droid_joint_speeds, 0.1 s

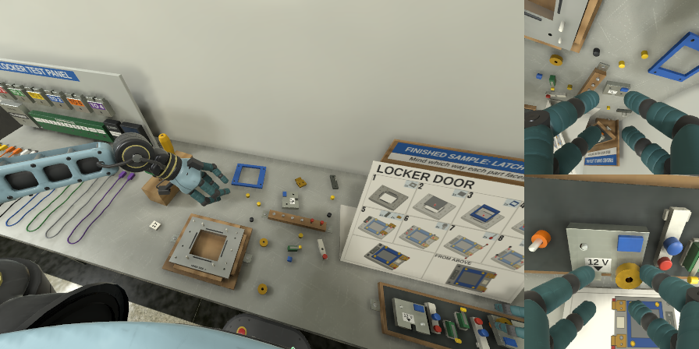R joints 42 116 -84 117 93 -32 -93, 299 -510 64, 28 3 -96, -7 100 1, 37, tips 18 -22 131, 19 31 132, -19 23 131, -19 -23 131. L joints 68 89 -83 129 -80 42 58, 407 209 161, 30 -57 -77, 89 46 0, 21, tips 19 18 131, 19 -19 131, -19 -18 131, -19 18 131. Torso joints 769. Base. Camera 123 19 614, 62 16 -77, 25 -97 0

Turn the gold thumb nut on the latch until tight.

[-0.13, -0.01, 0.16, 0.53, -0.75, -0.02, 0.98, 0.73, 0.000, 0.000, 0.000, 0.000, -0.009, -0.002, 0.000, 0.000, 0.000, 0.000, 0.000, 0.000, 0.00, 0.05, 0.00, 0.04, 0.01, -0.02, -0.02, 0.81, 0.000, 0.000, 0.000, 0.000, 0.000, 0.000, 0.000, 0.000, 0.000, 0.000, 0.000, 0.000, 0.000, 0.000, 0.001, 0.01]
